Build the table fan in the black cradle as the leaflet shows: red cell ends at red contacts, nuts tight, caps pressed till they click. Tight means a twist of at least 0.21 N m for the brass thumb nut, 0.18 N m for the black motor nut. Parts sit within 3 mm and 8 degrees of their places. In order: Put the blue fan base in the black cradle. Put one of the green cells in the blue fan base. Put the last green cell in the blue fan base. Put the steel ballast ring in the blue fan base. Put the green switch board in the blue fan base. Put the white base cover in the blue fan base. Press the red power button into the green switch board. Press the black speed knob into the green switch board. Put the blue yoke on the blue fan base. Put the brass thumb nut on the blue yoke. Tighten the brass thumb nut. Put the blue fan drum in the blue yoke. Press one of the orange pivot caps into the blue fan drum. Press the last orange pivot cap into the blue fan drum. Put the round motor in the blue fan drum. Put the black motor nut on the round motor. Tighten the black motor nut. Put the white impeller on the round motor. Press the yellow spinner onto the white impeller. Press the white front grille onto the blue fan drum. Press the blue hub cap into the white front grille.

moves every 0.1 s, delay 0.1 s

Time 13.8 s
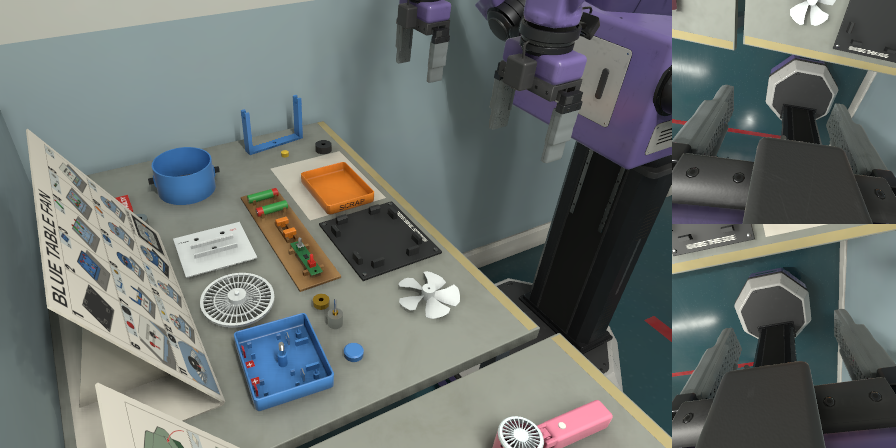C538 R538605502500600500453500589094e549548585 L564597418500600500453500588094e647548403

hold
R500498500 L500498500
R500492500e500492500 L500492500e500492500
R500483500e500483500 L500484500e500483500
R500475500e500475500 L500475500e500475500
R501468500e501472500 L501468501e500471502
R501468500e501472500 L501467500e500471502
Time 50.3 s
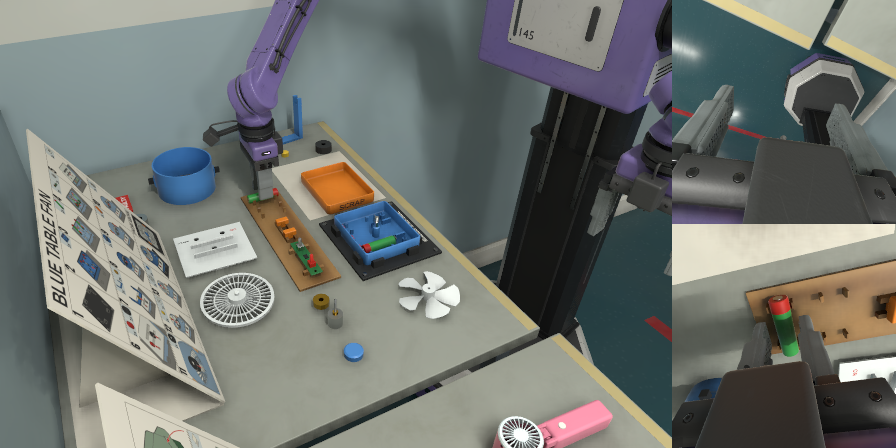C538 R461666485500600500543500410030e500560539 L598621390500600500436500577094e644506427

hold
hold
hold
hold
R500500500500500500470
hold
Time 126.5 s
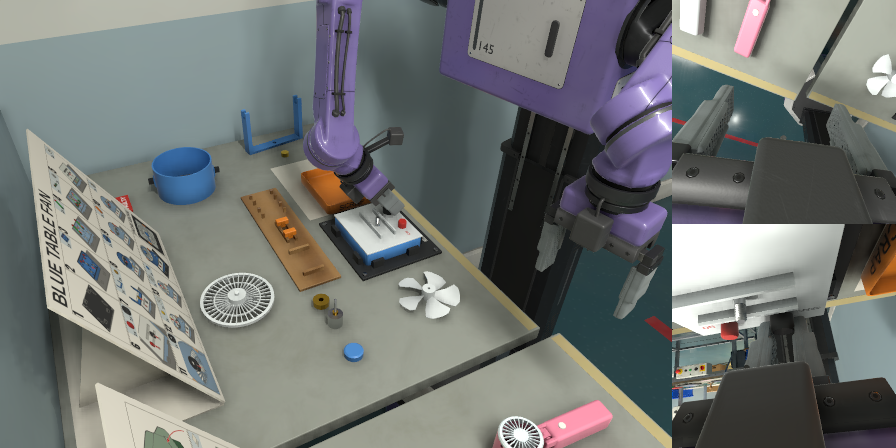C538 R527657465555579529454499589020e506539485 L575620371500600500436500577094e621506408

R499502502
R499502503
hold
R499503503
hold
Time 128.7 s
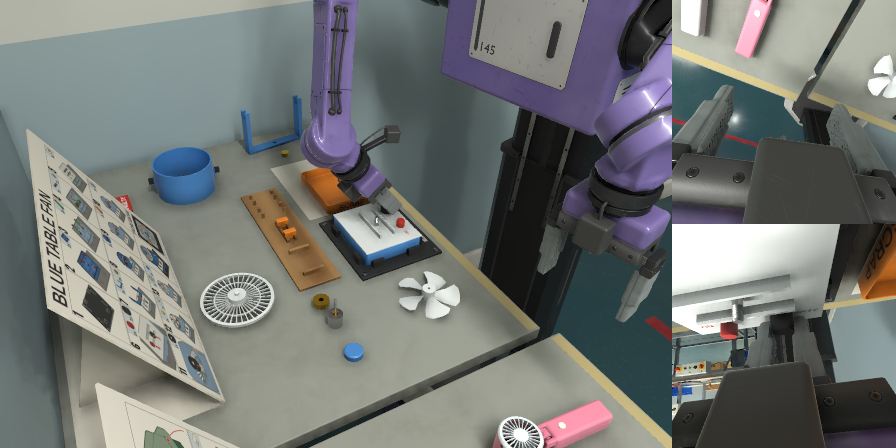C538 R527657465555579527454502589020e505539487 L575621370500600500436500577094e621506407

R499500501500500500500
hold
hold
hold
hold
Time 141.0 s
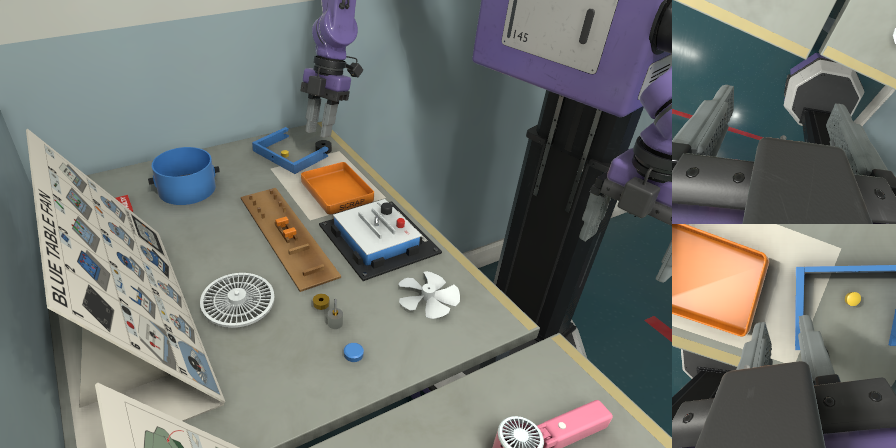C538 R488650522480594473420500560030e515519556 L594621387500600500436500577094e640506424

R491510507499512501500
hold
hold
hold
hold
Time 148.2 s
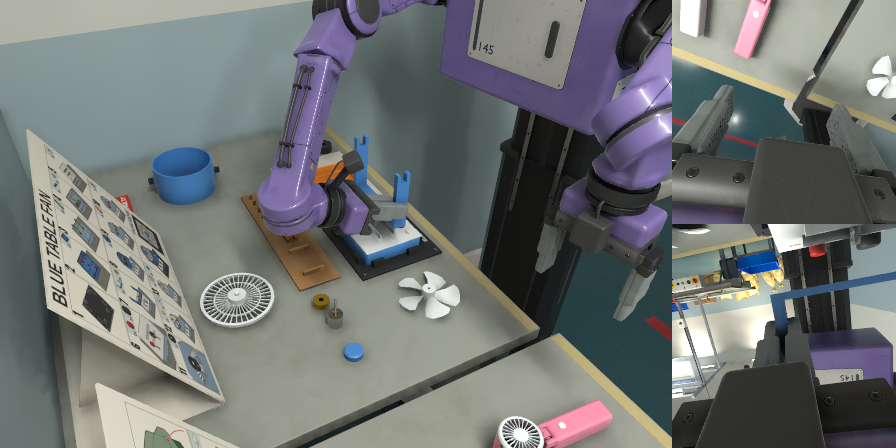C538 R528640439584534543455500589009e503571478 L575621370500600500436500577094e620506407

R500511501
R500514502
R500513501501500500500
R500509501
hold
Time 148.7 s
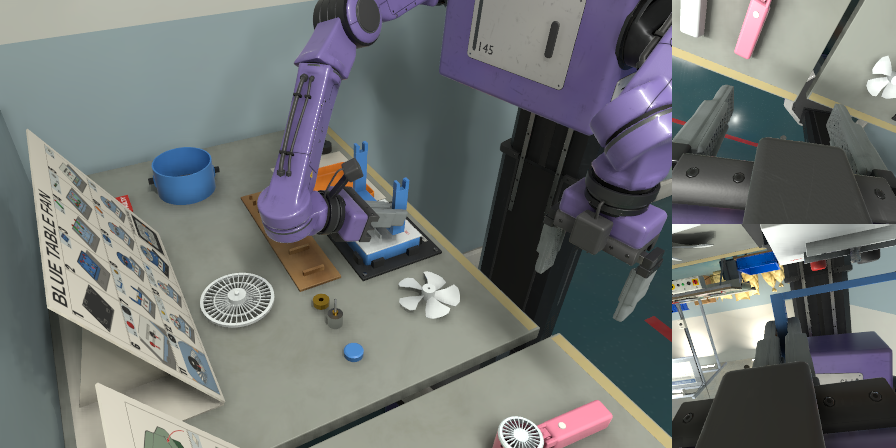C538 R527645439584534543454500589009e504576478 L575621370500600500436500577094e620506407

R500501500500500500500
hold
hold
hold
R500501500
R500502501
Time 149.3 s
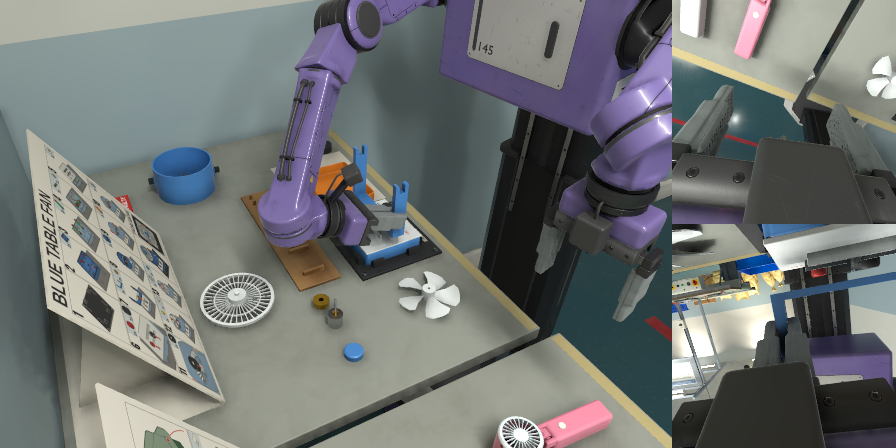C538 R527645439584534543454500589009e504576478 L575621370500600500436500577094e620506407

R500504501
R500505501
R500506500
R500507500
R500507500
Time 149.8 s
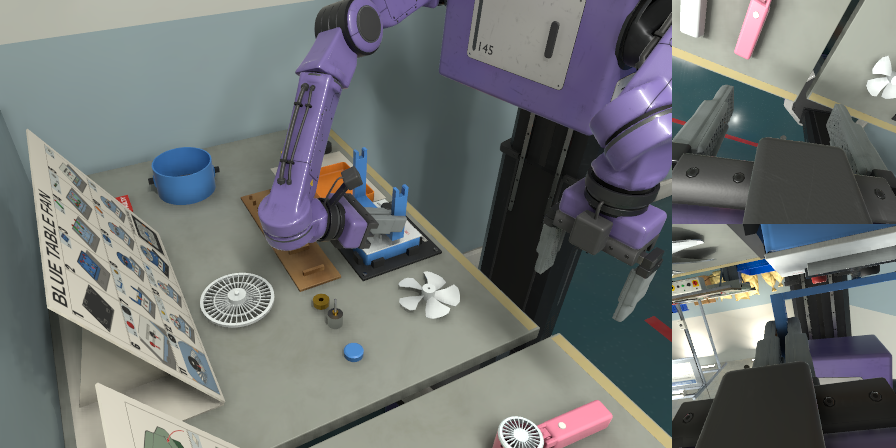C538 R527647439584534543454500589009e505579478 L575621370500600500436500577094e620506407

R500507500
R500506500
R500506500
R500506500
R500507501
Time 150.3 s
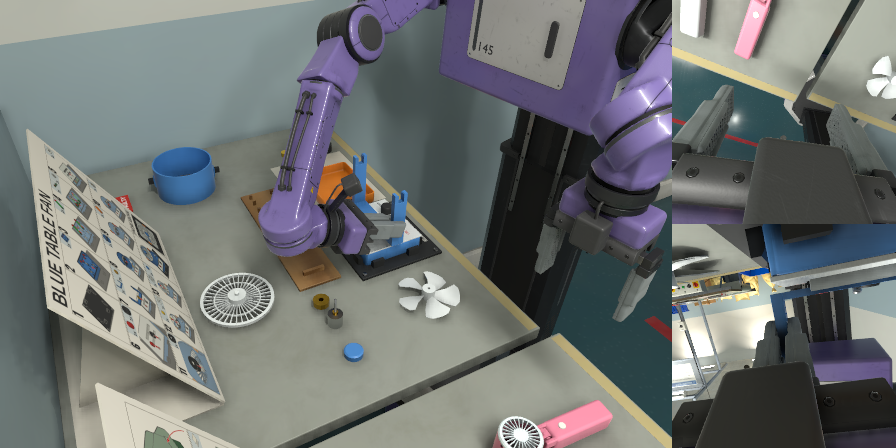C538 R527650439584534543454500589009e506582478 L575621370500600500436500577094e620506407

R500505500
hold
R500500500
hold
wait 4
R500500500500500500519
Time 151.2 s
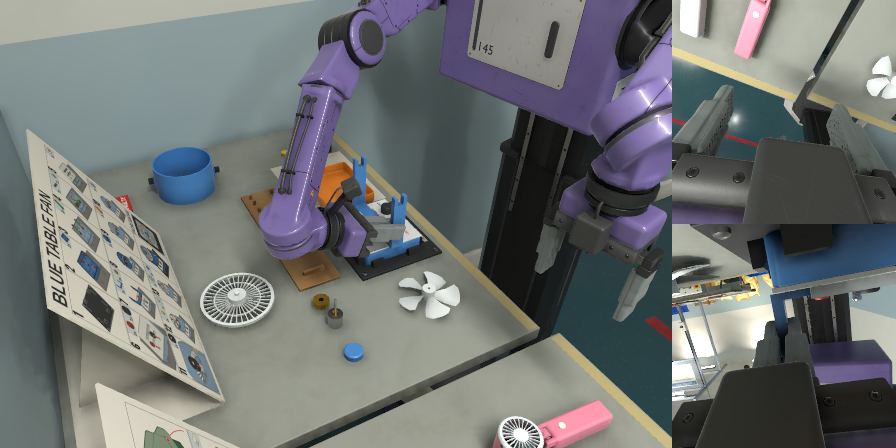C538 R527651439584534543454500589009e506583478 L575621370500600500436500577094e620506407

hold
hold
hold
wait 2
R497498499497500505515
R494496497494500510500
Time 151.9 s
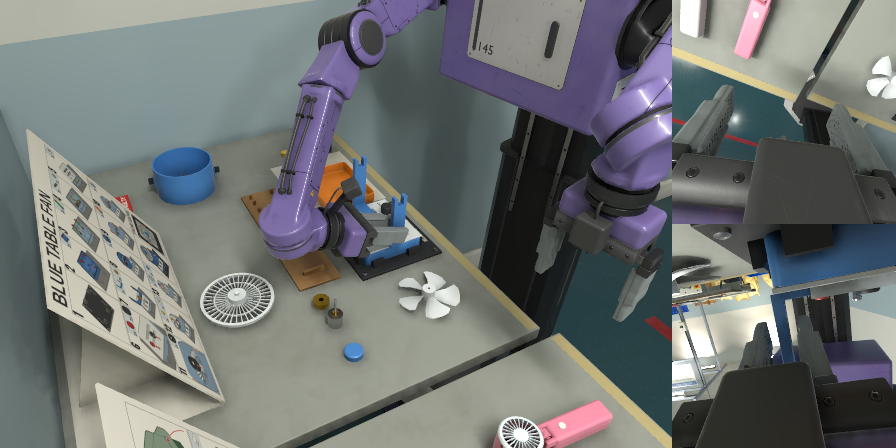C538 R527651439583535543454500589028e506582478 L575621370500600500436500577094e620506407

R489495495491500516500
R486496493490500519500
R482498491489499522500e501456499
R478500490487496524500e501459502
R473502486484485526500e503469501
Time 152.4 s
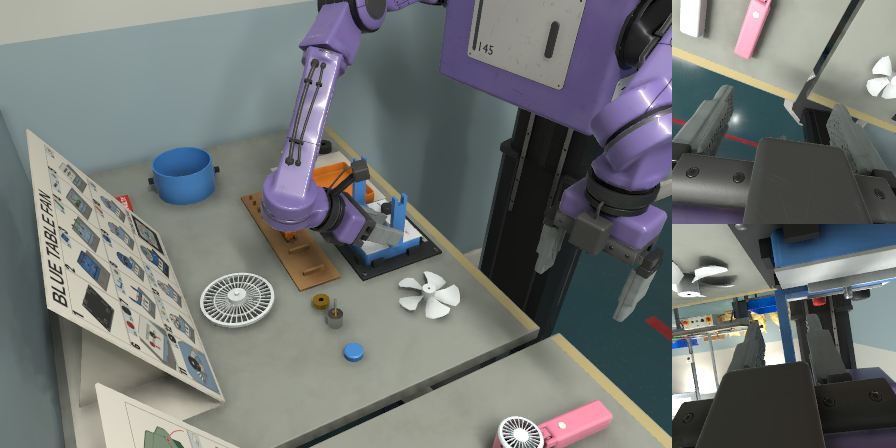C538 R521650436570562537453501588043e506564477 L575621370500600500436500577094e620506407

R469503482480472528500e507476497
R466503476476457527500e509483496
R465503471473447524500e507486497
R466503469473443519500e503487501
R469502470474444513500
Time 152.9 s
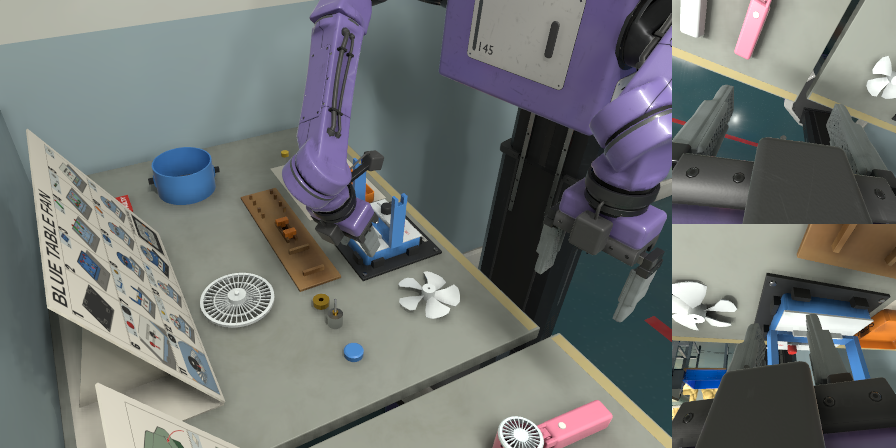C538 R507652426520592535411502546043e508556477 L575621370500600500436500577094e620506407

R473504472476446508500
R476506474478447504500
R479509476481447500500
R482510478484448498500
R485512480487450496500
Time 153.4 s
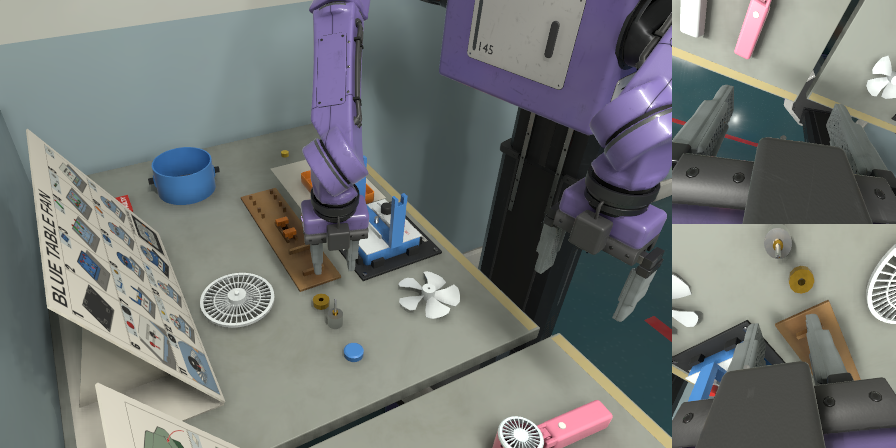C538 R498654415498600509405501469043e504554480 L575621370500600500436500577094e620506407

R486511483490455496500
R491508490493469497500
R495505495
hold
R500501500
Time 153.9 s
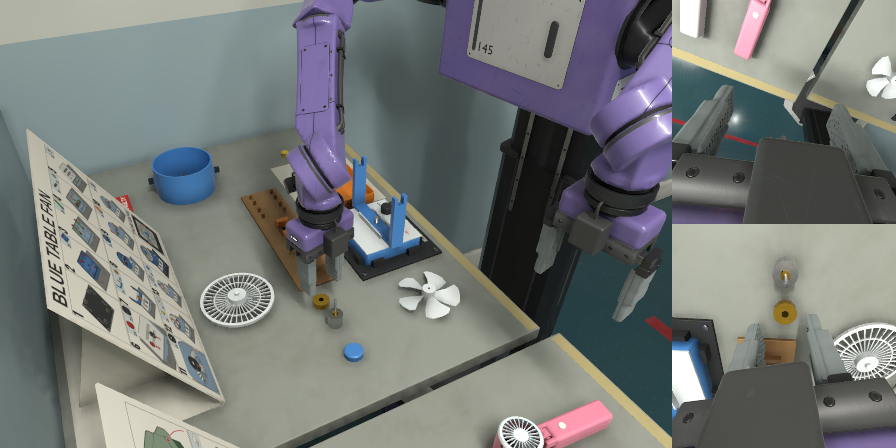C538 R494657410500600499426500433043e500559482 L574621370500600500436500577094e620506407

R500500501500500500500
R500500501
R500506500
R500517500501500500500
R500526500
R500529500
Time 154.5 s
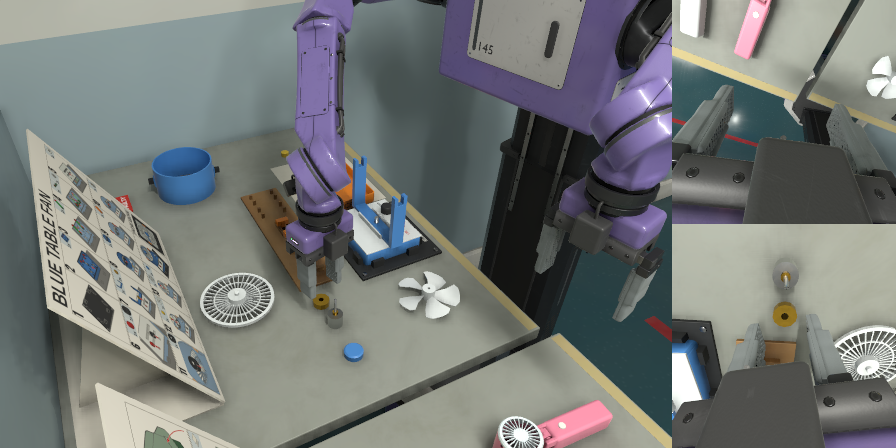C538 R494660410500600500426500433043e500563481 L575621370500600500436500577094e620506407

R500524500
hold
R500505500500500500500
hold
hold
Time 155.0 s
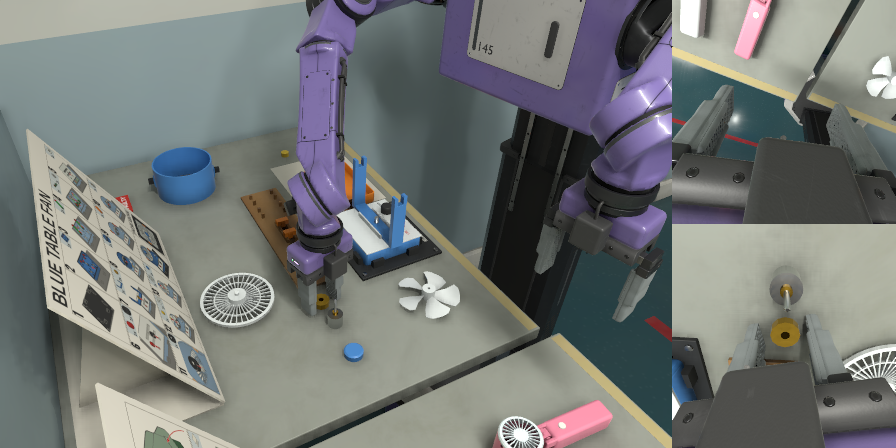C538 R494668410500600500426500433043e501567480 L575621370500600500436500577094e620506407

R500500500
R500500500500500500460
R500500500500500500460
R500500500500500500473
hold
R500497500
R500485500
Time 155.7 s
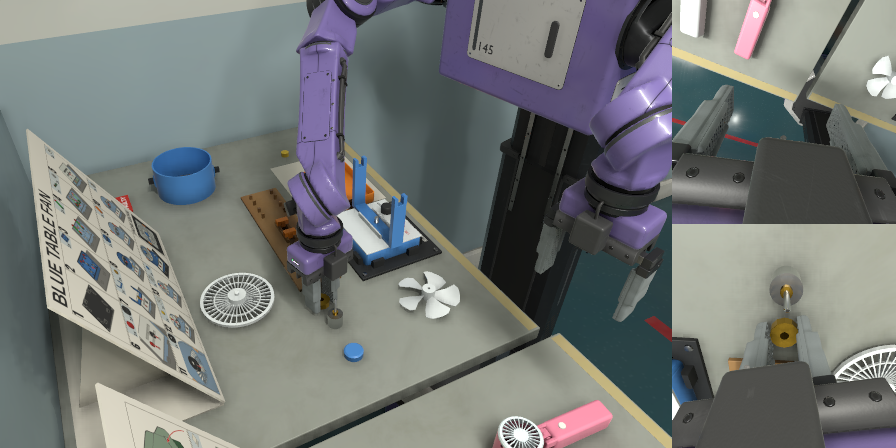C538 R494668410500600500426500433026e502567480 L575621370500600500436500577094e620506407

R501472501500498500500
R504464508500487500500
R509463516500473500500e485467521
R513468524500459500500
R516472529500450500500
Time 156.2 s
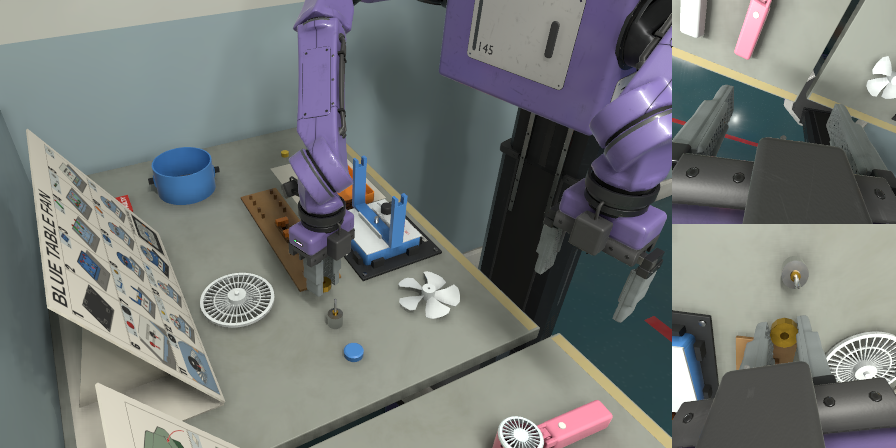C538 R496656413500600500439500420026e497556486 L575621370500600500436500577094e620506407

R518475531500446500500
R519476532501444499500
R519477532501444500500e482487531
R519477532501443500500e482491532
R518477532500443500500
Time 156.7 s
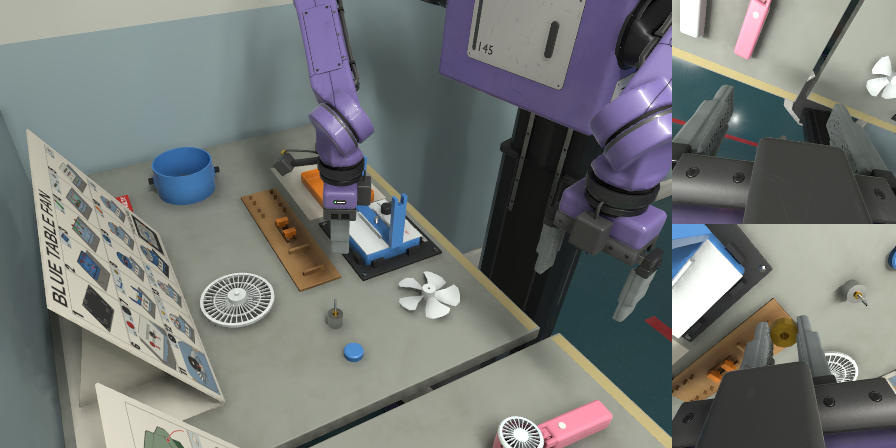C538 R503646426500600500514500401026e490547499 L575621370500600500436500577094e620506407

R518477532501443500500
R518479532501444500500
R519483532501444500500e486502530
R519491532501444499500
R518500532501444499500
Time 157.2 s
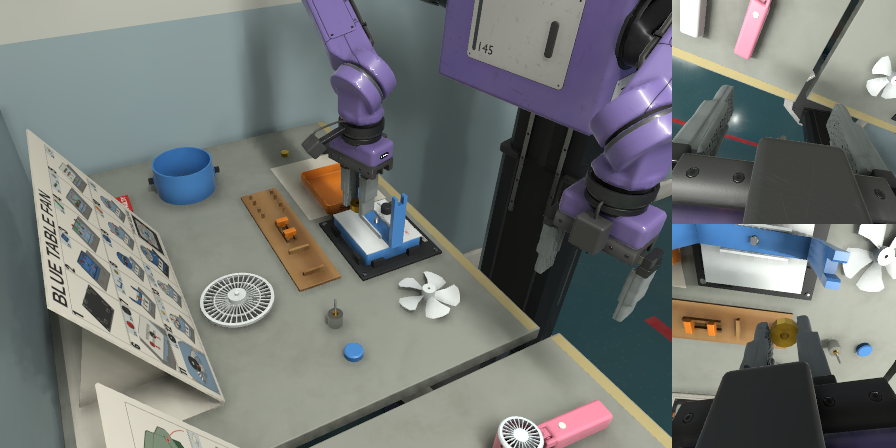C538 R511637439500600500582500443026e483546512 L575621370500600500436500577094e620506407

R518512531500445500500
R517519529500448500500
R515521524500457500500e491520512
R511517518500468500500e493518509
R506510511500482500500
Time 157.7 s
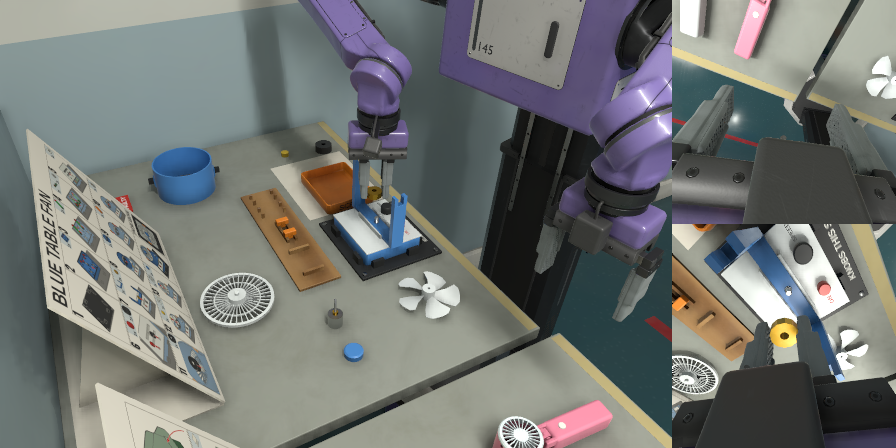C538 R517642452500600500599500514026e479553518 L575621370500600500436500577094e620506407

R503505505
R501501502501497500500
hold
R500500500
hold
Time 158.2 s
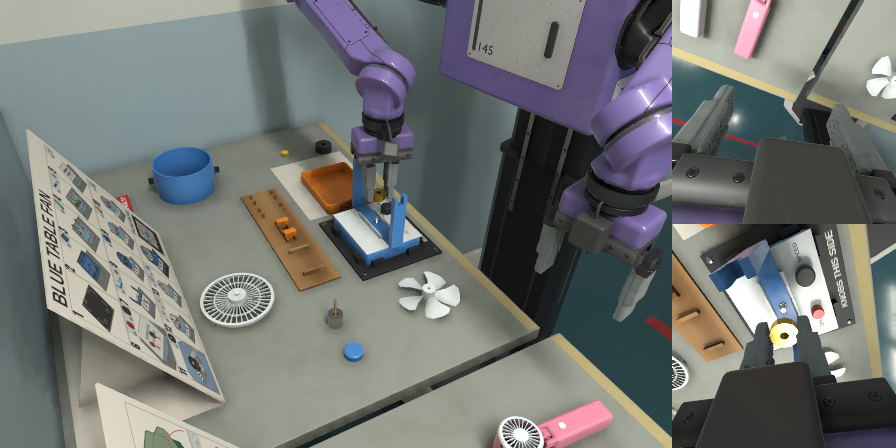C538 R519644454500600500597500526026e479554518 L575621370500600500436500577094e620506407

R499506500
R499516500499500500500
R500523500
R500524500
R500519500
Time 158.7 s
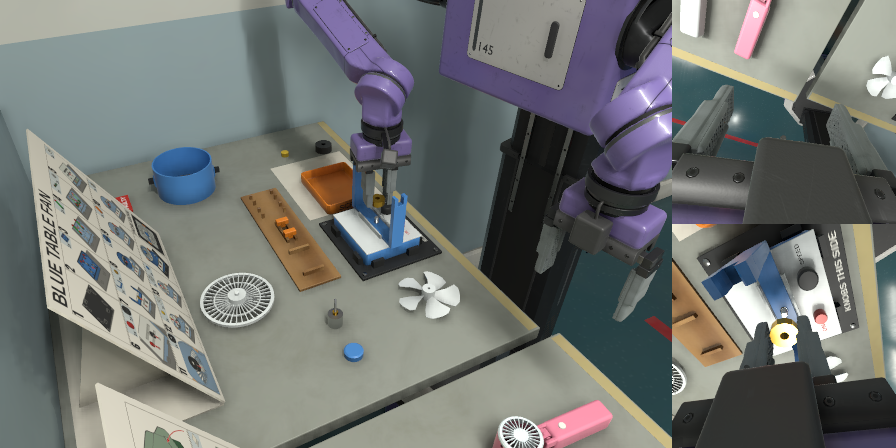C538 R518650454500600500597500526026e479557517 L575621370500600500436500577094e620506407

hold
hold
hold
hold
R500501501
R500502501
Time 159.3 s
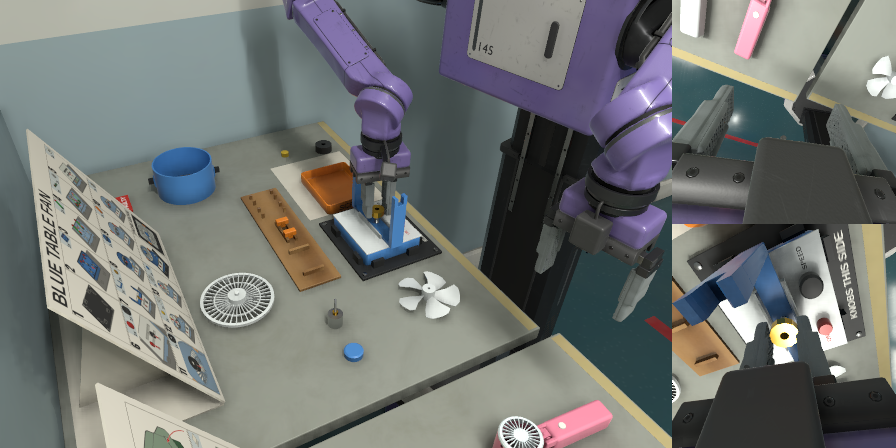C538 R518653454500600500597500526026e478559516 L575621370500600500436500577094e620506407

R501504501
R501505500
R501506500
R500507500
R500505500
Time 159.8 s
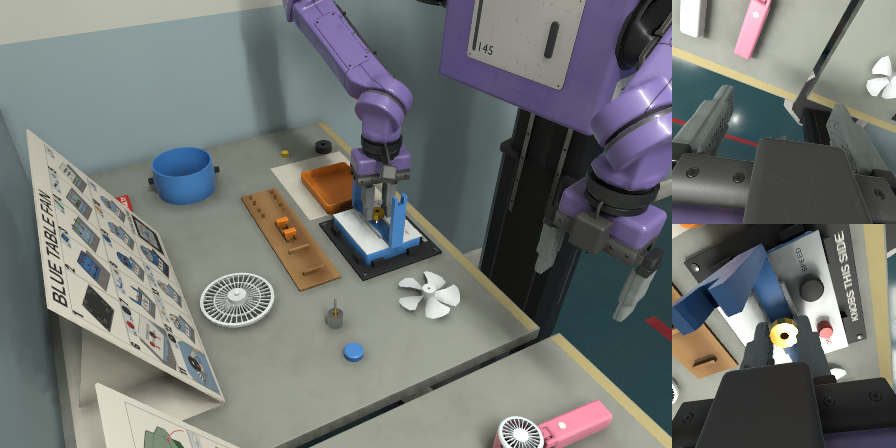C538 R518655454500600500597500526026e479560515 L575621370500600500436500577094e620506407

hold
R500502501
hold
hold
R500501501501517499500e500501500
R500501501501536499500
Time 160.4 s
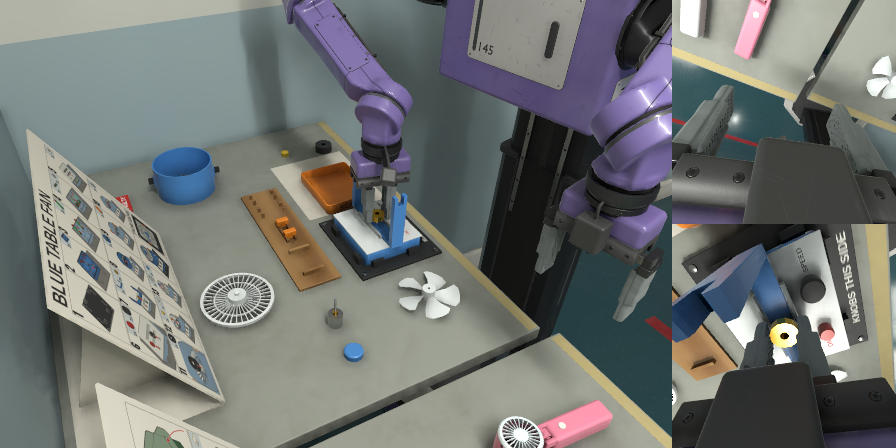C538 R518656454500600500597500525026e479560515 L575621370500600500436500577094e620506407

R500500501501554499500e503493495
R500500501501564500500
R500501501500569500500e504488494
R500501501500570500500
R500501501500571500500e505487493
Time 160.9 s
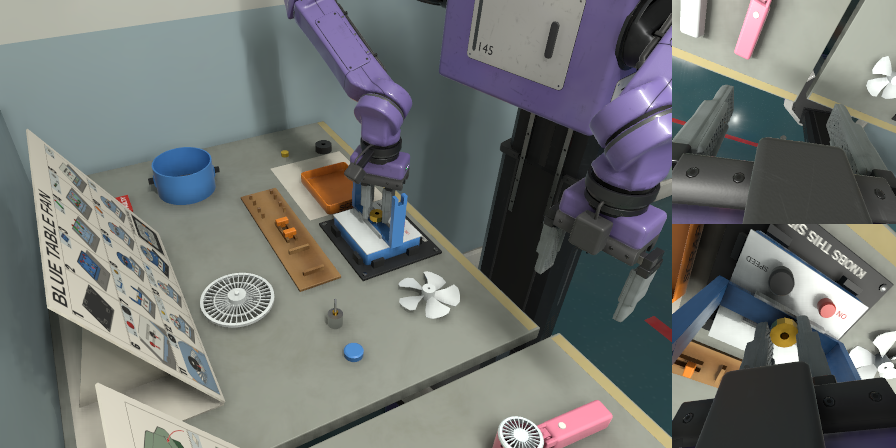C538 R518656454500600500584500446026e480555513 L575621370500600500436500577094e620506407

R500501501501571500500
R500501501501572500500e507485491
R500501501501571500500
R500501501501571500500e509485490
R500501501501571500500
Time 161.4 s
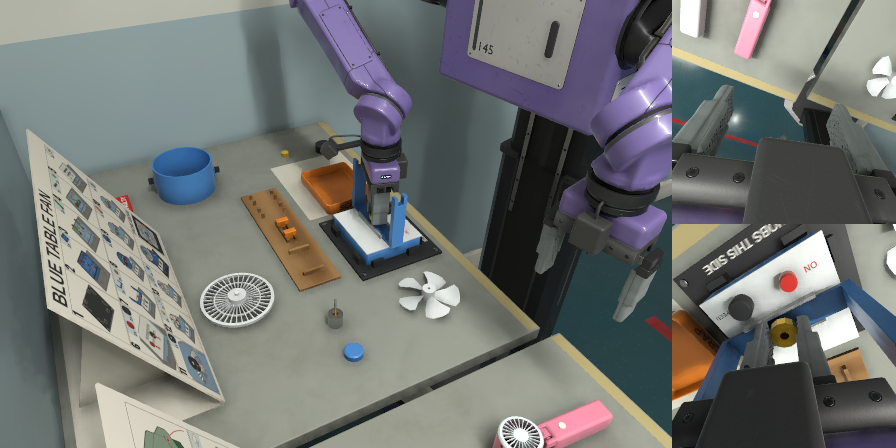C538 R518656454500600500495500400026e483549509 L575621370500600500436500577094e620506407

R500501501501572500500e511484489
R500501501501572500500
R500501501501571500500e513483488
R500501501501571500500
R500501501501571500500e517482485
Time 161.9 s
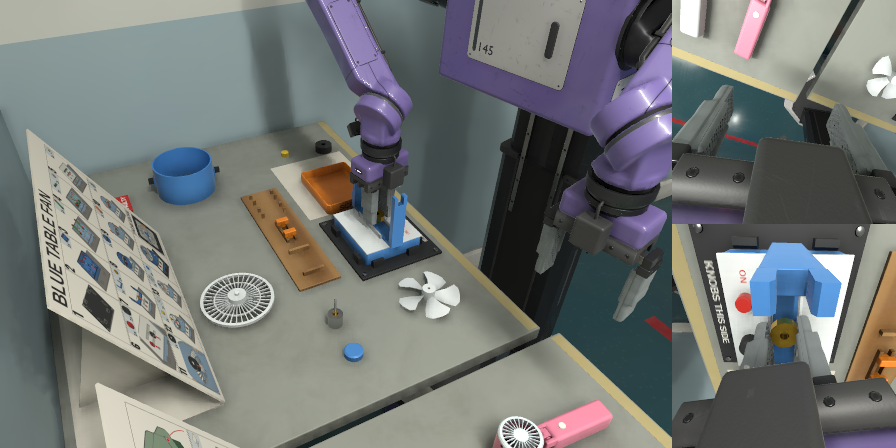C538 R518656454500600500411500454026e489541504 L575621370500600500436500577094e620506407

R500501501501572500500
R500501501501572500500e521481484
R500501501500571500500
R500501501500571500500e526482483
R500501501501571500500
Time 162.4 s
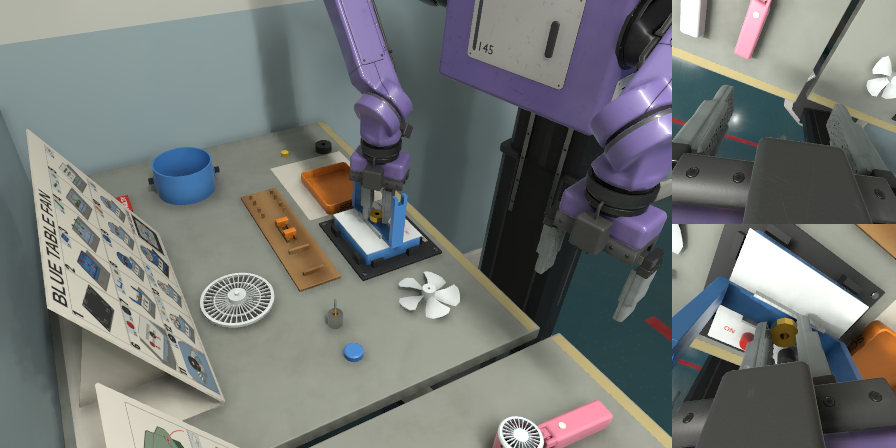C538 R518656454500600500416500555026e499532497 L575621370500600500436500577094e620506407

R500501501501571500500
R500501501501570500500e531486482
R500501501500563501500
R500501501501553501500
R500501501501535501500e515496492
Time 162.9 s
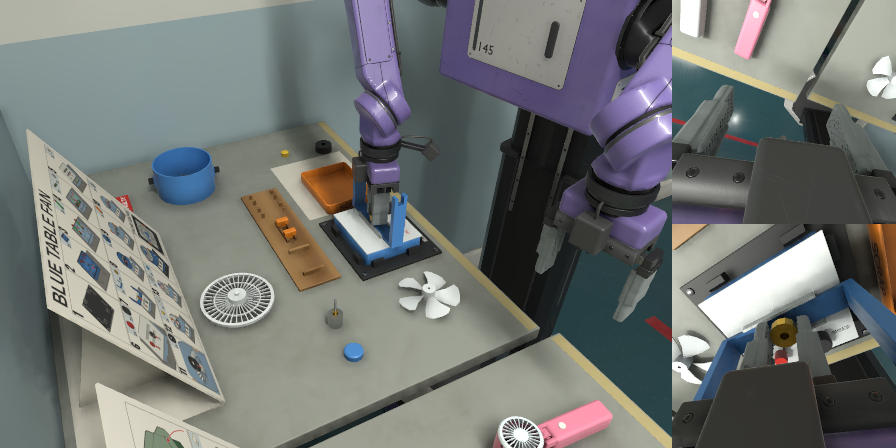C538 R519656454501600500501500600026e511526491 L575621370500600500436500577094e620506407

hold
R500501501500506500500
hold
hold
hold
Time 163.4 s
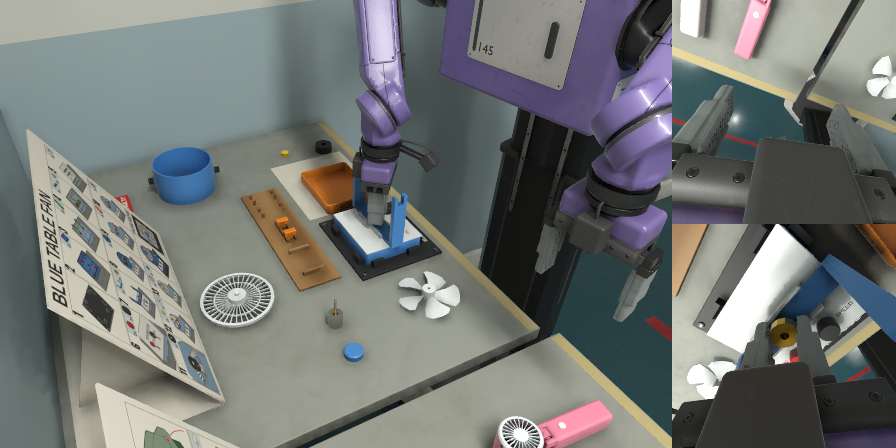C538 R519656454500600500524500597026e513526490 L575621370500600500436500577094e620506407

R500500500500500500500
hold
hold
hold
R500500500500500500512
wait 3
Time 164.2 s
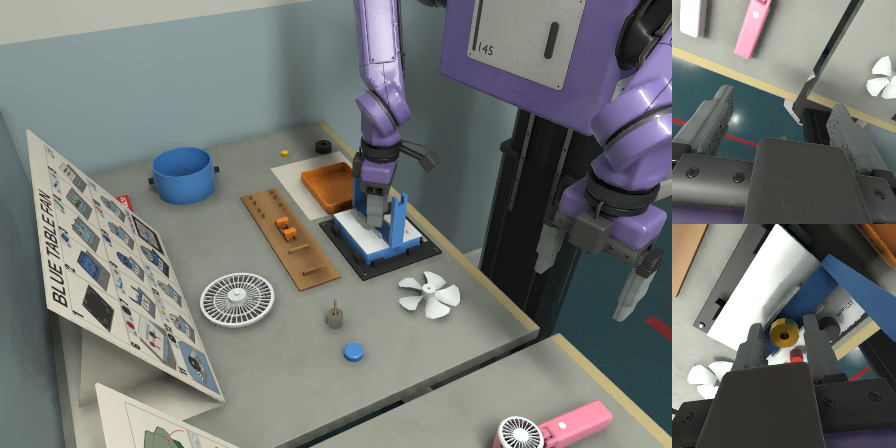C538 R518656454500600500524500597038e513526490 L575621370500600500436500577094e620506407

R500500500500493500500
R500500501500477500500
R500501501500459500500
R500501501500444500500e474511513
R500500500500435500500
R500500500500431500500
